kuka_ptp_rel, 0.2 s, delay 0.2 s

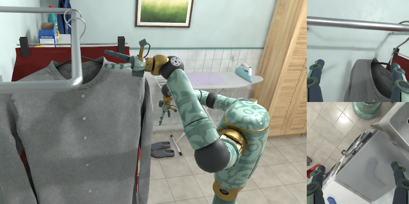R joints 64 40 -57 95 71 -106 -44, 415 -167 1315, 0 0 -100, 0 100 0, 83, tips 0 -50 96, 0 49 97. L joints 14 119 33 102 -131 70 -33, 318 420 1838, 76 64 14, 64 -76 0, 83, tips 0 50 97, 0 -49 97. Torso joints 745. Camera -116 964 2100, 41 -77 -48, -86 -51 8

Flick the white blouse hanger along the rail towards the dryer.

END
